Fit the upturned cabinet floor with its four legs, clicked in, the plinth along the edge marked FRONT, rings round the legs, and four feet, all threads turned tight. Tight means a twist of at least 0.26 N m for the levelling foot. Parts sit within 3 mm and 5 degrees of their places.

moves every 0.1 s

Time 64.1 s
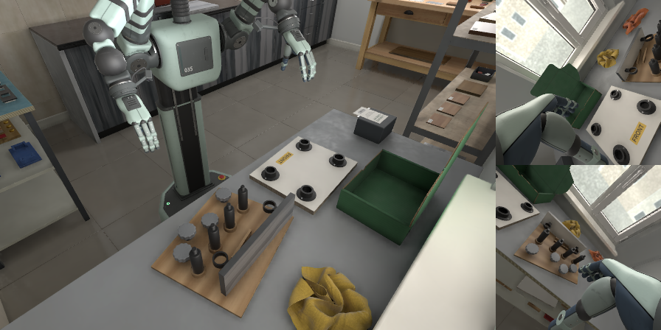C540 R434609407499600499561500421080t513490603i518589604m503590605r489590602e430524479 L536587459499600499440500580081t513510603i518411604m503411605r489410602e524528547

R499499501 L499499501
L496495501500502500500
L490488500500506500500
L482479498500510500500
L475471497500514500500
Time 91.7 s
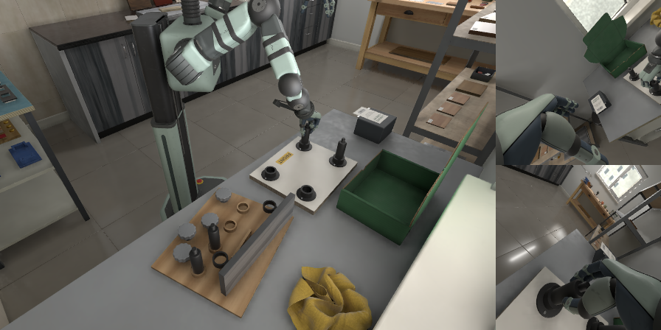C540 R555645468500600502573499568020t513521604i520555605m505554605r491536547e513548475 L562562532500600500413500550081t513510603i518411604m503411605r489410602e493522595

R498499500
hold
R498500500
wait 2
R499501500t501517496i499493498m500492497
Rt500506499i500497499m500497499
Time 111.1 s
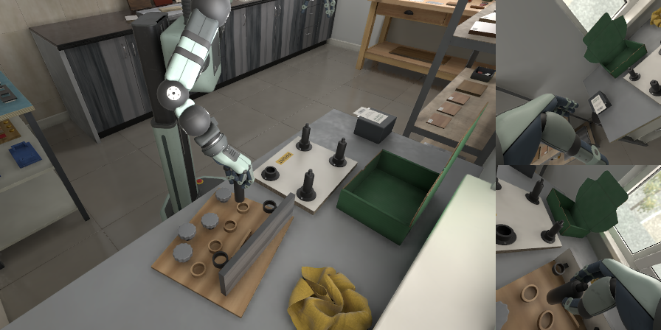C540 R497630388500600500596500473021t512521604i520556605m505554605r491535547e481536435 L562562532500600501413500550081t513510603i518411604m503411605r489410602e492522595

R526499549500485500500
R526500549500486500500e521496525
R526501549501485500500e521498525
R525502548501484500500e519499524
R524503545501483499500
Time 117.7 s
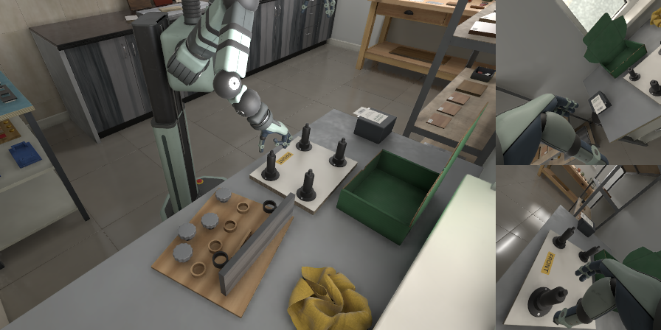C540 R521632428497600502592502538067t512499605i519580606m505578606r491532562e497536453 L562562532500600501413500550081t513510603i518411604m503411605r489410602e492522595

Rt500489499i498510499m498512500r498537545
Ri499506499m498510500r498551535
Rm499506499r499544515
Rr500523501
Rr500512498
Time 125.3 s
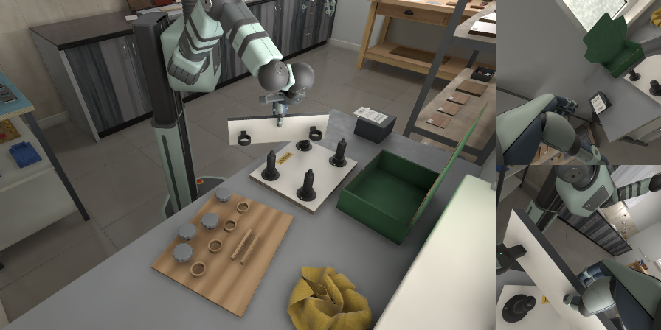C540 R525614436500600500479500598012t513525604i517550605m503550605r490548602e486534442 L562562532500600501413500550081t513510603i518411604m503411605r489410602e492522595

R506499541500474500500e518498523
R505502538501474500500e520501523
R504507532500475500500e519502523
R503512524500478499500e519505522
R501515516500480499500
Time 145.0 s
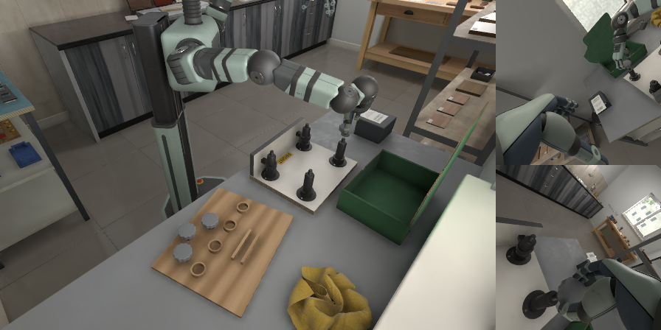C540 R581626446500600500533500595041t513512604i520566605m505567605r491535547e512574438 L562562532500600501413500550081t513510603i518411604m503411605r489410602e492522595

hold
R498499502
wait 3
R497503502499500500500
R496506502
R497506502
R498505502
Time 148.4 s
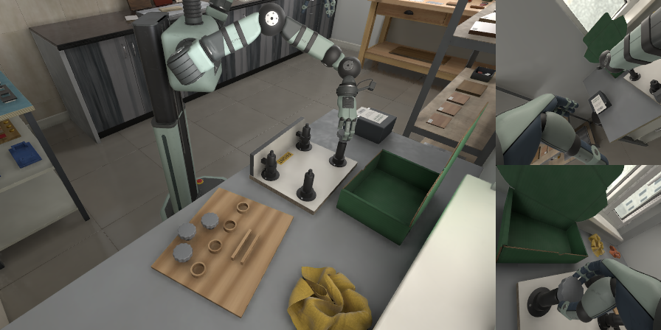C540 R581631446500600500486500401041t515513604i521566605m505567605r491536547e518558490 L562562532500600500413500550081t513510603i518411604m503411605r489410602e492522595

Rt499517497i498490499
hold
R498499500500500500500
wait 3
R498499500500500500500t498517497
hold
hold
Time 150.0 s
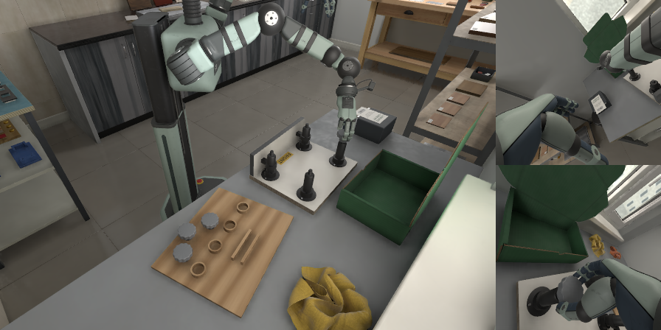C540 R581632446500600501490500400045t516510605i520568606m505568605r491536547e517557490 L562562532500600500413500550081t513510603i518411604m503411605r489410602e492522595

R498501501501475500500t499499500i499500500m500501500
R498500501504461501500t499496500i500504500m500505500
R499499500507451501500t498495500i500505500m500506500r500499504
R501500500508448503500t498497500m500504500
R501500500507446504500m500501500r500499504
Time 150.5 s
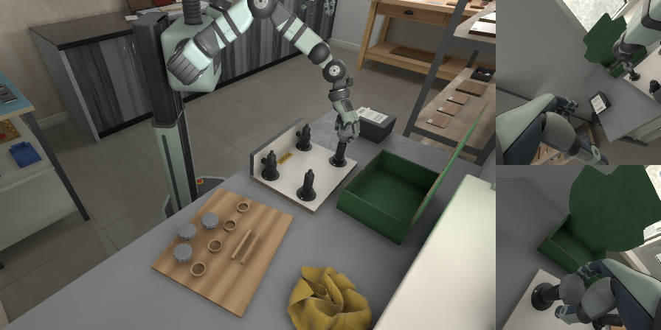C540 R580632446494600507558509419055t514506605i520574606m505574605r491535550e510543483 L561562532500600500413500550081t513510603i518411604m503411605r489410602e492522595

R501500500506446506500t499500500i500499500m500499500r500499504
R501500501505446507500t499500500r500499504
R501501501503446507500r500499503
R499502501501446507500
R498502502499445508500
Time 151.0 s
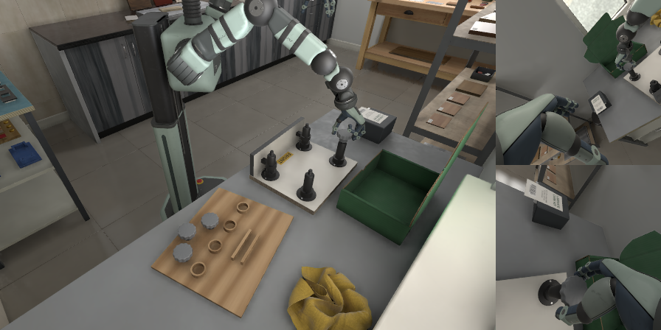C540 R581633446476597498597524505054t513506605i520573606m505573605r491534555e510545465 L562562532500600500413500550081t513510603i518411604m503411605r489410602e492522595

R498501503498445507500
R498501502499446504500
R498500502500447501500
R497499502500446500500
R497499502500446499500
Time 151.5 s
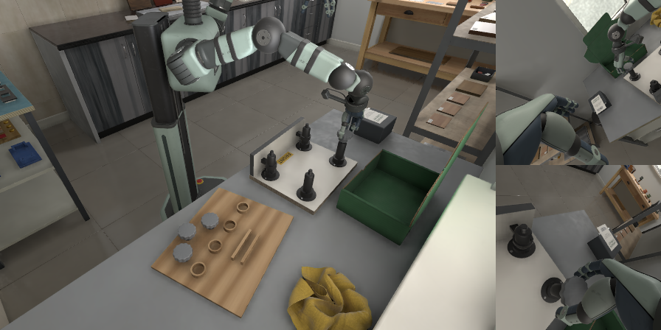C540 R581634446485595473545531583054t513506605i520573606m505573605r491534555e515561454 L562562532500600500413500550081t513510603i518411604m503411605r489410602e492522595

R497499501500447499500
R497499500500447499500
R497499499500447499500
R496499500500447500500
R496499502499446500500
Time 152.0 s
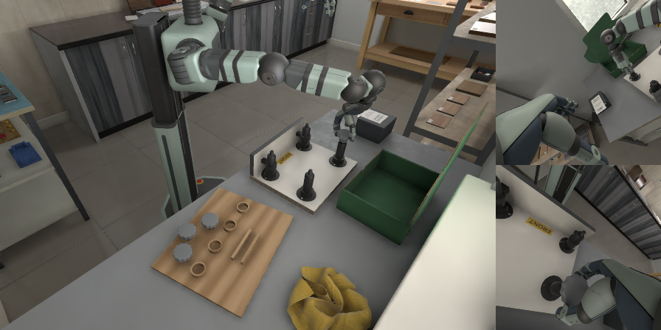C540 R581634446515595473455531584054t513506605i520573606m505573605r491534555e519581450 L562562532500600501413500550081t513510603i518411604m503411605r489410602e492522595

R496499502499446500500e506503514
R496499502500446500500e504492513
R497498500500447499500e503492511
R497499500500456499500e503497509
R497499500500468500500
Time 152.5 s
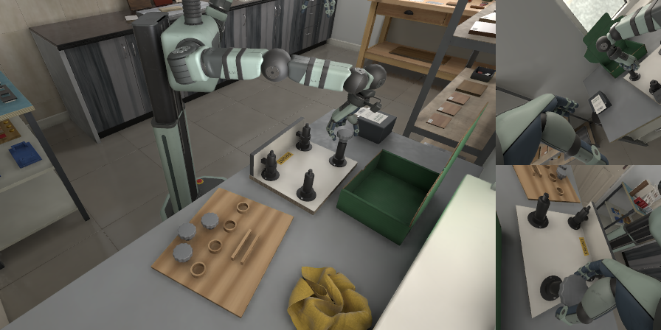C540 R581634446531595496406531513054t513506605i520573606m505573605r491534555e521579456 L562562532500600500413500550081t513510603i518411604m503411605r489410602e492522595

R498499501500483500500
R498500501500494500500
hold
hold
hold
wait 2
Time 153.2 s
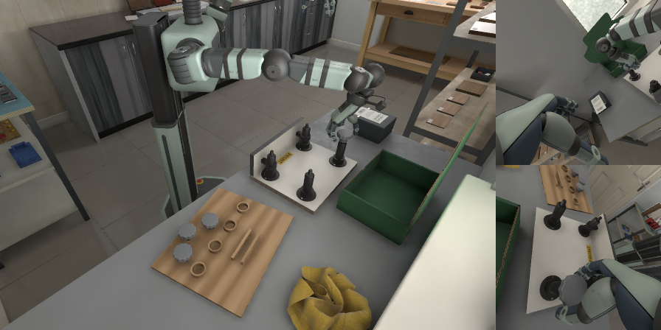C540 R581634447531595501405531498054t513506605i520573606m505573605r491534555e521580456 L562562532500600500413500550081t513510603i518411604m503411605r489410602e492522595

R498499500
hold
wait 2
R497499501500501500500t500503500i500497500m500497500
R497498500500502500500t500505500i500496500m500495500
R498498500500503499500i500496500
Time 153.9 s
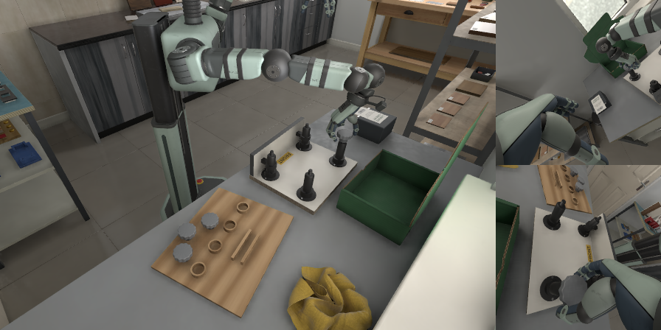C540 R581634446531595500405531500050t513508605i520571606m505570605r491534555e521580456 L562562532500600500413500550081t513510603i518411604m503411605r489410602e492522595

R498499501499503500500t500504500i500495500m500495500
R498499501499503500500t500504500i500495500m500495500
R498499502500503500500t500504500i500495500m500495500
R497499501500503500500t500499500i500495500m500495500
R497499501500503500500i500499500m500495500
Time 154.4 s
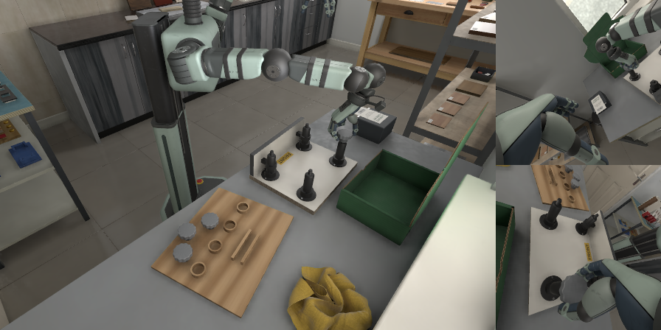C540 R581634446531595498405531505040t513511605i520564606m505563605r491534555e521579456 L562562532500600500413500550081t513510603i518411604m503411605r489410602e492522595

R497499501500503500500m500495500
R498499501500505500500i500501500m500495500
R498499501500515500500t500502500i500498500m501500500
R498499502500527500500t500509499i499495499m500497499
R499499502500540500500t501515498i499492499m500494498r500500497
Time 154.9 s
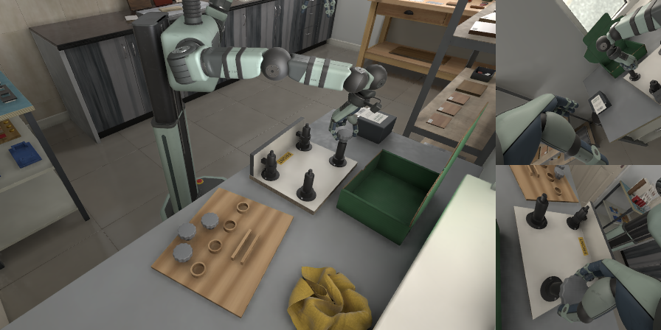C540 R581634446529595491409531527038t512511605i520563606m505560605r491534555e521578455 L562562532500600500413500550081t513510603i518411604m503411605r489410602e492522595

R499499502500551500500t502518497i499491498m499491497
R499498503500555500500t502511499i499494499m500494498
R499498502499557500500r500500498
R499498502499556500500m500494498r500500498
R499498501500556500500t502512498m500493498r500500498
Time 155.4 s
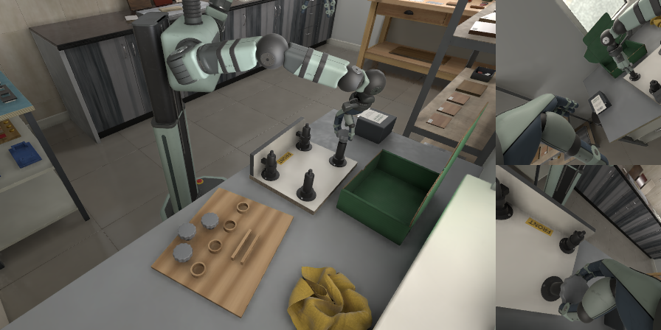C540 R581634446509595470473531591036t512512604i520562605m505560605r491534551e517567451 L562562532500600500413500550081t513510603i518411604m503411605r489410602e492522595

R500498501501557500500t502511498m500494498r500500498
R500498500500557500500r500501498
R500498500500557500500t502513498m499493498r500501498
R499498500500557500500t502512499r500501498
R499498500500556500500t502513498i500494499
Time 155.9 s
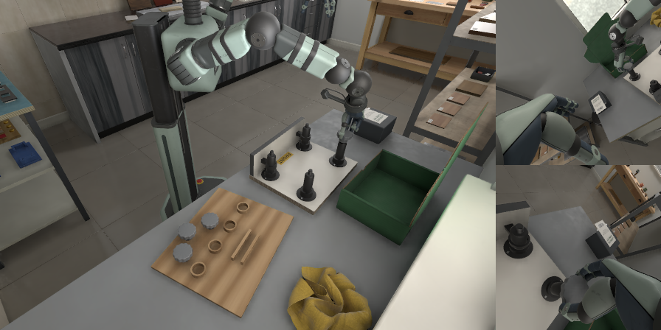C540 R581634446479595478566531568036t512513604i520562605m505560605r491535548e510553449 L562562532500600500413500550081t513510603i518411604m503411605r489410602e492522595

R499498499500557500500t502515498i500492499m500491498r500501499
R499498499500557500500e496493502
R498498500500556500500m500490497
R497498500500557500500t503515498
R497498500500557501500
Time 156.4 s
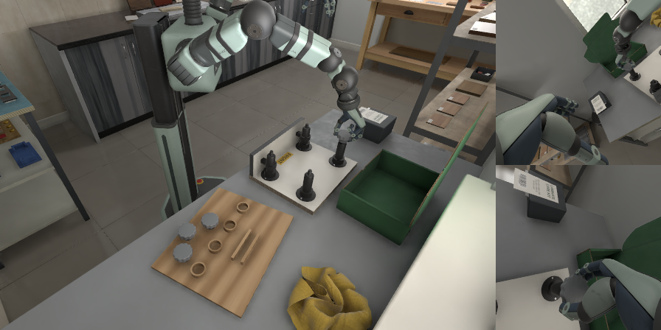C540 R580634446470595508592531476036t512513604i521563605m505560605r491536547e507548451 L562562532500600501413500550081t513510603i518411604m503411605r489410602e492522595

R498498500500556501500
R498499501500557500500
R497499501500557500500
R497499501500557500500t501514498m500491498
R497499501500557500500t501515497m500491497
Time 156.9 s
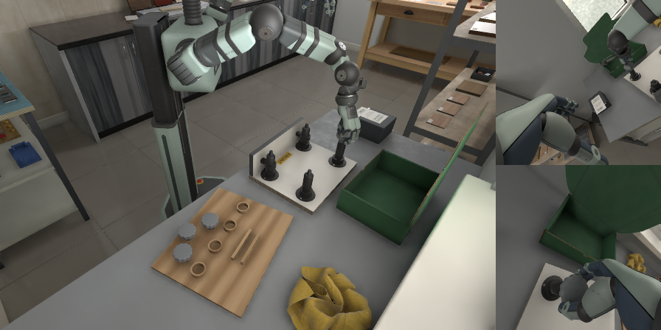C540 R580634446491595530525531408036t513513605i521562605m505560605r491536547e514553461 L562562532500600501413500550081t513510603i518411604m503411605r489410602e492522595

R497499501500557500500t501510499i498495499m500494498
R496500500499557501500
R496500501499557500500
R497499502500557499500t501513498
R497499503500556499500t501515497i500495499m500494498
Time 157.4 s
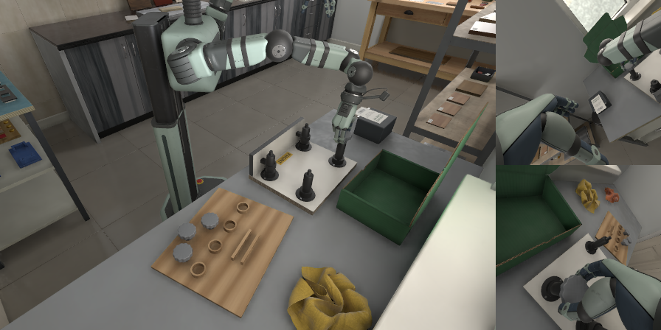C540 R581634446520595524440531427036t513512605i520562605m505559605r491536547e524574475 L562562532500600500413500550081t513510603i518411604m503411605r489410602e492522595

R497499503500556501500t502516497i500493499m500492498
R497500502500555501500
R497499502500546501500m499490497e500513485
R498499501500535500500e499500488
R498499501500520499500
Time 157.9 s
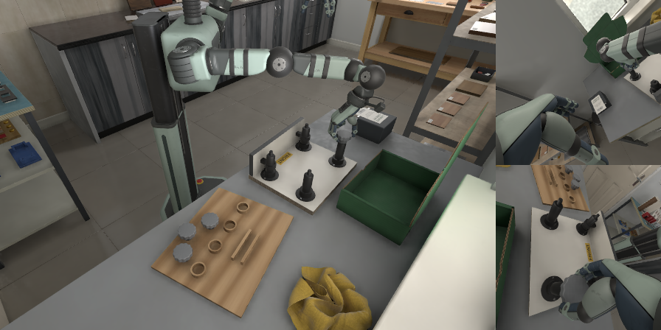C540 R581634446530595497405531510035t512513604i521562605m505560605r491536547e525583471 L562562532500600500413500550081t513510603i518411604m503411605r489410602e492522595

hold
R498499501500501500500
hold
hold
R498499501500499500500t502512498i499494499m500493498
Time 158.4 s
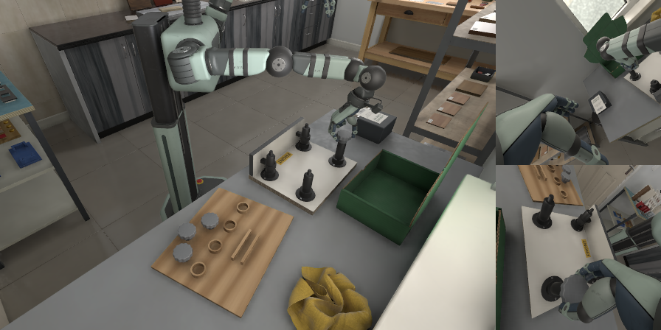C540 R581634446530595495406531515035t513513604i521562605m505560605r491536547e525582470 L562562532500600500413500550081t513510603i518411604m503411605r489410602e492522595

R498499501500497500500t501504500i500498500m500498500e500495501
R498499501500493500500t500499500i500501500m500501500e499489501
R498499501500488499500
R498499501500476499500t499499500m500501500
R498499500500463500500t499499500i500500499m500501500
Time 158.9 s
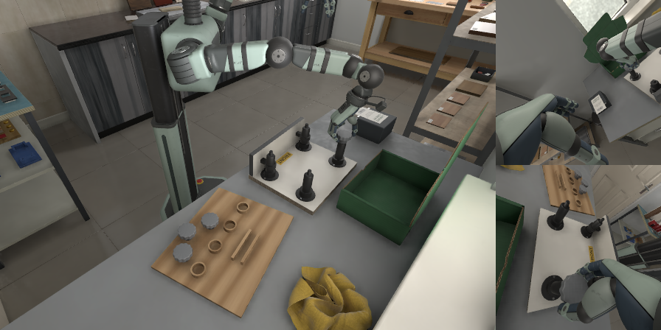C540 R581634446531595504406531488039t513511604i521564605m505561605r491536547e524576472 L562562532500600500413500550081t513510603i518411604m503411605r489410602e492522595

R498499499500453500500t499497500i500502500m500503500
R498499499500448500500t500496500i500506500m500507500r500499502
R499499500500445500500t500498500i499506500m500507500r500498505
R499499500500444500500i499503500r500498505
R499499500500444499500t500501500r500499505
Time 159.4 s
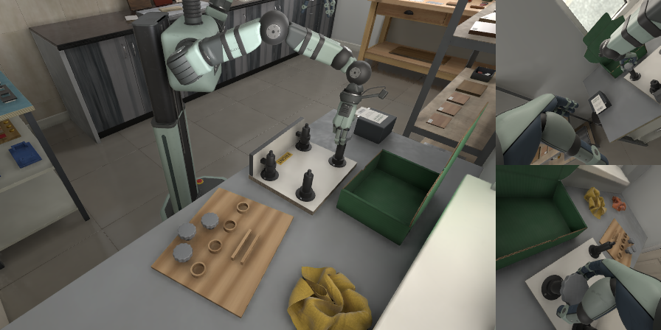C540 R581634446513595528458531415049t513508604i520570605m505569605r491534552e519559474 L562562532500600500413500550081t513510603i518411604m503411605r489410602e492522595

R500499500500444499500r500500504
R500499500500444500500
R500499500500444500500
R500499501500444499500
R500499501500445499500
